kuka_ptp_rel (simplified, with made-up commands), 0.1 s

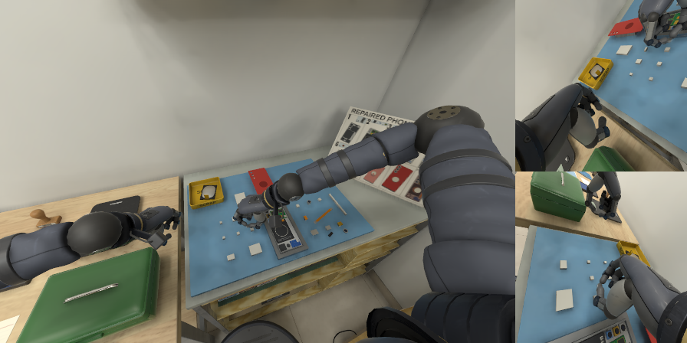R joints 104 41 -131 120 65 -19 35, 424 -60 939, -8 10 -99, 50 86 4, 0, tips 18 35 106, 18 57 108, 7 43 67, -10 41 60, -21 40 54. L joints 81 63 -98 133 46 -58 57, 440 169 968, 0 0 -100, -90 43 0, 6, tips 18 -32 106, 18 -61 108, 7 -43 74, -10 -40 66, -21 -39 59. Torso joints 741. Base. Camera 131 -19 1458, 71 -18 -68, -24 -97 0

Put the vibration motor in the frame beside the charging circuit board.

R: PTP_REL {A1 2.43, A2 -0.36, A3 -2.98, A4 0.19, A5 10.88, A6 2.38, A7 -11.30}
R: SET_middle({middle_x 0.0, middle_y 0.0, middle_z 1.1})
L: PTP_REL {A1 0.19, A2 0.16, A3 0.07, A4 -0.01, A5 0.38, A6 0.06, A7 -0.25}
L: GRIP(6.1)
SET_torso({t1 -1.6})
